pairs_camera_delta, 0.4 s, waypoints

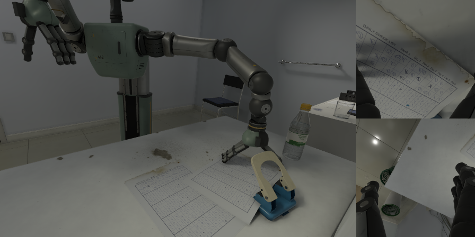R -395 -183 541, -5 94 34, 96 14 -24, 126, tips 0 -75 145, 23 74 147, 0 74 147, -23 74 147. L 286 178 708, -2 95 31, 98 8 -20, 126, tips 0 103 125, 23 -105 127, 0 -103 128, -23 -103 128. Camera 1206, 5 -94 -34

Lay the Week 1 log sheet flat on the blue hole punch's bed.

R: position x=+0 y=+0 z=+0 rotation rx=+0.0 ry=+0.0 rz=+0.1 | L: position x=+10 y=+4 z=+1 rotation rx=-0.1 ry=+2.8 rz=-0.5 thumb thumb_x=+0 thumb_y=+0 thumb_z=+0 index index_x=+0 index_y=-1 index_z=-3 middle middle_x=+0 middle_y=+0 middle_z=-1 ring ring_x=+0 ring_y=+1 ring_z=+0
